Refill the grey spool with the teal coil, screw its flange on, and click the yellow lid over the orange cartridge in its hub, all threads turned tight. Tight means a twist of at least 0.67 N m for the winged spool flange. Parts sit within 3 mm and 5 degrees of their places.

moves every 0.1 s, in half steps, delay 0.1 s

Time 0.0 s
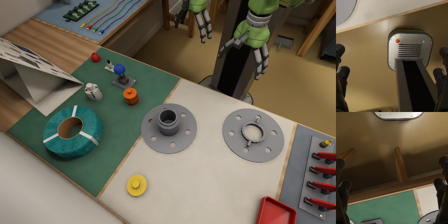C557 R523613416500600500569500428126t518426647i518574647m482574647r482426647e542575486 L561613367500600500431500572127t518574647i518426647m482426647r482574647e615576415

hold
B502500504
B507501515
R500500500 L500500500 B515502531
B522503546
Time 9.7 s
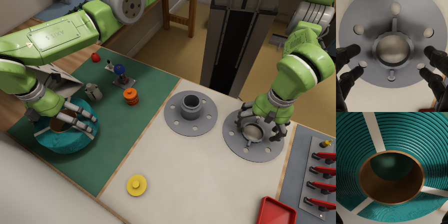C557 R417620317500600500598500482126t519409634i518592635m482592635r482407634e472559373 L568632314500600500587500450089t518552647i518448647m482448647r482552647e607586379

R597452519
R609482521
R613490523
R613490523
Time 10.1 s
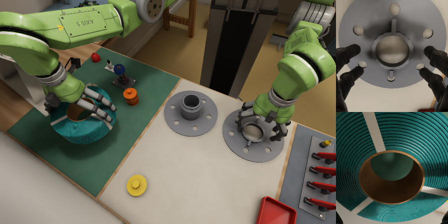C557 R437613321499600500598501482126t519409634i518592635m482592635r482407634e484564379 L568632314500600500587500450089t518552647i518448647m482448647r482552647e607586379

R613490523
R613490523
R613490523
R613492523
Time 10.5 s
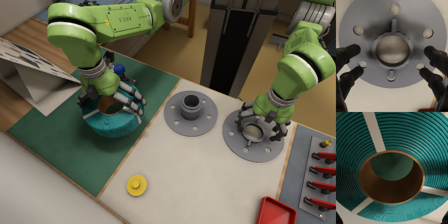C557 R459613326499600500598501482126t519409634i518592635m482592635r482407634e498570388 L568632314500600500587500450089t518552647i518448647m482448647r482552647e607586379

R613490523
R613490523
R613490523
R613492523e541502539
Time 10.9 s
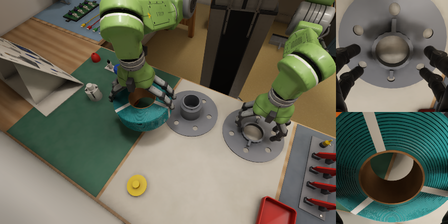C557 R482612330499600500598501482126t519409634i518592635m482592635r482407634e510573397 L568632314500600500587500450089t518552647i518448647m482448647r482552647e607586379

R613492523e537500540
R613492523e533500538
R612492523t499525510i501460514r501537514e526502533
R597496521e519504526
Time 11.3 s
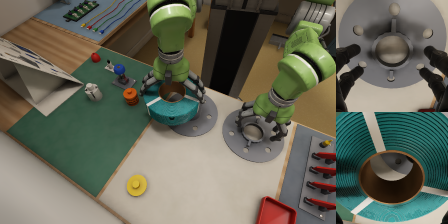C557 R504613335499600500598501482126t519409634i518592635m482592635r482407634e518575406 L568632314500600500587500450089t518552647i518448647m482448647r482552647e607586379

R576502515e512504517
R546502511
R521498506500500498500
hold
